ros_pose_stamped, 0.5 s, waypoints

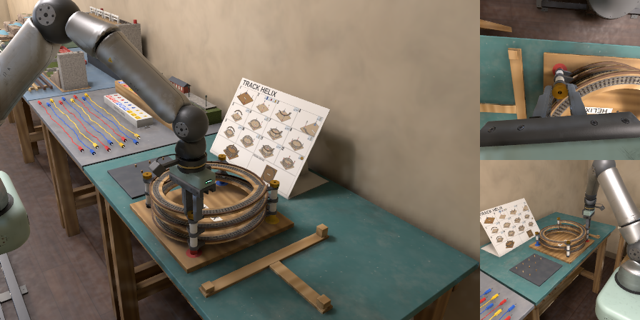R 449 -353 134, 0 0 -100, -15 99 0, 24. Base. Camera 36 -1085 691, 54 72 -45, 81 -59 3
pose: {position: {x: 0.4493, y: -0.3530, z: 0.1342}, orientation: {x: -0.076, y: 0.997, z: 0.002, w: 0.002}}
gripper: {position: 0.0245}
base: {forward: 0.0000, left: 0.0000, turn_left: 0.000}

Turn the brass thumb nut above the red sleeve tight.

gripper: {position: 0.0486}
base: {forward: 0.0000, left: -0.0002, turn_left: 0.000}
